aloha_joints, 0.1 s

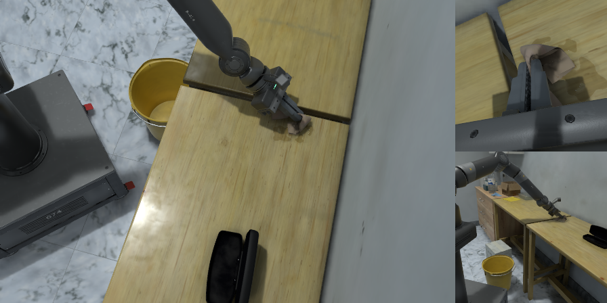R joints 13 71 -33 78 7 -9 -145, 711 -510 708, 45 -64 -62, -82 -58 0, 3. Camera 271 -885 1700, 22 34 -91, 86 -50 2
[0.227, 1.232, -0.577, 1.365, 0.118, -0.149, -2.531, 0.03]

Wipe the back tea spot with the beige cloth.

[0.268, 1.229, -0.555, 1.354, 0.087, -0.159, -2.534, 0.00]
